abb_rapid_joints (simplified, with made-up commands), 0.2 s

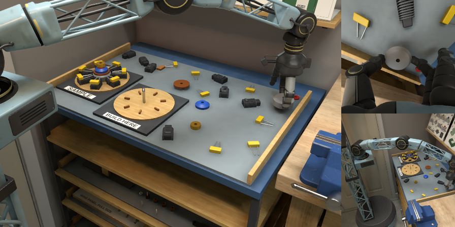R joints 37 76 -10 37 11 68 -64, 782 -597 61, 0 0 -100, 94 35 0, 65, tips 0 -46 176, 30 108 170, 0 42 178, -30 109 169. Torso joints 658. Camera -413 -760 718, 75 39 -54, 46 -89 0
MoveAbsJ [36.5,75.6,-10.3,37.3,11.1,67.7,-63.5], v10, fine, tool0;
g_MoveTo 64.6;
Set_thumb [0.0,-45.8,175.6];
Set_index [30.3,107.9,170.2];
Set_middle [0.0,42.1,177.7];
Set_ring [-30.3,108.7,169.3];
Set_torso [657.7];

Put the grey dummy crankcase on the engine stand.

MoveAbsJ [33.6,69.1,-14.1,47.6,14.8,64.8,-65.8], v300, fine, tool0;
g_MoveTo 49.7;
Set_thumb [0.0,-29.6,172.8];
Set_index [30.3,105.2,171.1];
Set_middle [0.0,19.1,172.8];
Set_ring [-30.3,101.4,174.2];
Set_torso [659.2];
